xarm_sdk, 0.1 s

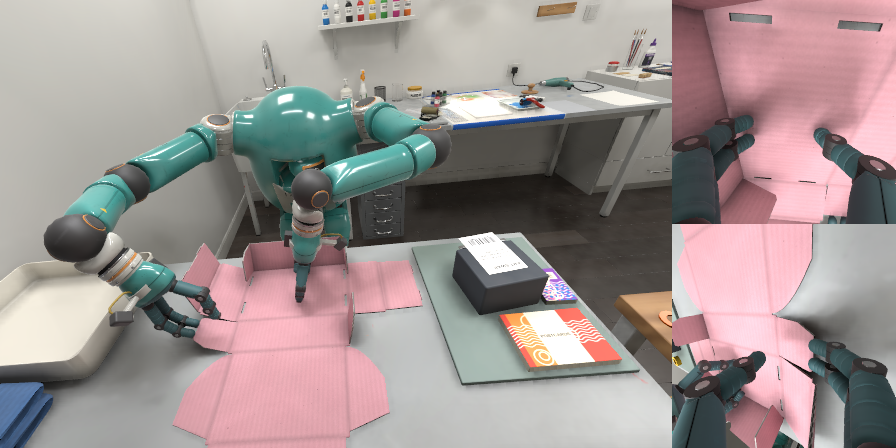R 669 -159 857, 1 51 -86, -2 -86 -51, 47, tips 0 -29 145, 12 35 148, -12 35 148. L 558 14 821, -4 -24 -97, 100 -1 -4, 65, tips 0 42 145, 12 -41 147, -12 -40 147. Base. Camera 1043 120 1293, -83 -2 -56, 4 99 -9
right.set_servo_cartesian([669.4, -158.5, 857.4, -149.4, 0.3, -1.4])
right.set_gripper_position(314)
right.move_thumb(0.0, -28.8, 145.5)
right.move_index(11.5, 34.8, 147.6)
right.move_middle(-11.5, 34.9, 147.8)
left.set_servo_cartesian([557.5, 14.1, 821.1, -177.7, 14.0, 89.8])
left.set_gripper_position(439)
left.move_thumb(0.0, 41.6, 145.3)
left.move_index(11.5, -40.9, 146.5)
left.move_middle(-11.5, -40.4, 146.6)
base.move(0.0, 0.0, 0.0)

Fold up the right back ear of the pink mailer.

right.set_servo_cartesian([671.1, -137.4, 873.5, -148.5, 0.4, -1.1])
right.set_gripper_position(241)
right.move_thumb(0.0, -29.0, 145.5)
right.move_index(11.5, 23.3, 145.6)
right.move_middle(-11.5, 22.9, 145.8)
left.set_servo_cartesian([557.2, 13.1, 803.8, -177.5, 14.2, 89.9])
left.set_gripper_position(433)
left.move_thumb(0.0, 42.2, 146.1)
left.move_index(11.5, -36.7, 148.4)
left.move_middle(-11.5, -40.8, 146.6)
base.move(0.0, 0.1, 0.0)
